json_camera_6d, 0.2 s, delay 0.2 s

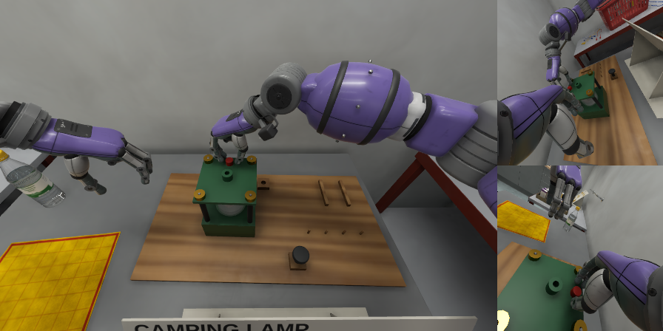R -48 -19 489, -3 67 74, -94 -28 21, 26, tips 15 26 125, 24 67 126, 6 67 126, -10 43 58. L -241 32 373, 0 68 73, -91 31 -29, 61, tips 15 -9 124, 24 -84 125, 7 -85 125, -10 -40 66. Base. Head 0 47. Camera 1287, 0 -68 -73
{"right": {"position": [-0.048, -0.019, 0.489], "rotation": [-0.346, 0.688, -0.638, -0.938, -0.277, 0.209], "gripper": 0.026, "thumb": [0.015, 0.026, 0.125], "index": [0.024, 0.067, 0.126], "middle": [0.006, 0.067, 0.126], "ring": [-0.010, 0.043, 0.058]}, "left": {"position": [-0.241, 0.032, 0.373], "rotation": [0.419, 0.665, -0.618, -0.908, 0.306, -0.287], "gripper": 0.061, "thumb": [0.015, -0.009, 0.124], "index": [0.024, -0.084, 0.125], "middle": [0.007, -0.085, 0.125], "ring": [-0.010, -0.040, 0.066]}, "base": [0.000, 0.000, 0.000], "head": [0.002, 0.820]}

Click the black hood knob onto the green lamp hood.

{"right": {"position": [-0.047, -0.019, 0.489], "rotation": [-0.346, 0.688, -0.638, -0.938, -0.277, 0.210], "gripper": 0.058, "thumb": [0.015, 0.010, 0.125], "index": [0.024, 0.083, 0.126], "middle": [0.007, 0.083, 0.126], "ring": [-0.010, 0.041, 0.065]}, "left": {"position": [-0.241, 0.032, 0.372], "rotation": [0.419, 0.665, -0.618, -0.908, 0.306, -0.287], "gripper": 0.061, "thumb": [0.015, -0.010, 0.124], "index": [0.024, -0.084, 0.125], "middle": [0.006, -0.085, 0.125], "ring": [-0.010, -0.040, 0.066]}, "base": [0.000, 0.000, 0.000], "head": [0.002, 0.819]}
